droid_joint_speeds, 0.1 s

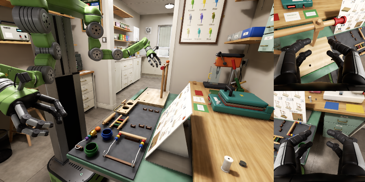R joints 54 -32 67 76 87 -109 61, 471 -398 246, 77 28 -58, 34 -94 0, 39, tips 18 -28 147, 18 27 146, -18 28 146, -18 -27 146. L joints 56 -2 80 39 93 -132 87, 485 502 327, 61 -30 -73, -26 -95 17, 43, tips 19 29 147, 18 -29 147, -18 -30 147, -18 29 147. Torso joints 733. Base. Camera 833 -573 462, -42 85 -33, 89 45 3

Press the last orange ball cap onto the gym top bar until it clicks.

[0.00, 0.00, 0.00, 0.00, 0.00, 0.00, 0.00, 0.69, 0.000, 0.000, 0.000, 0.000, 0.000, 0.000, 0.000, 0.000, 0.000, 0.000, 0.000, 0.000, -0.20, -0.50, 0.32, -0.11, 0.46, -0.41, -0.06, 0.66, 0.000, 0.000, 0.000, 0.000, 0.000, 0.000, 0.000, 0.000, 0.000, 0.000, 0.000, 0.000, 0.000, 0.000, 0.000, 0.00]
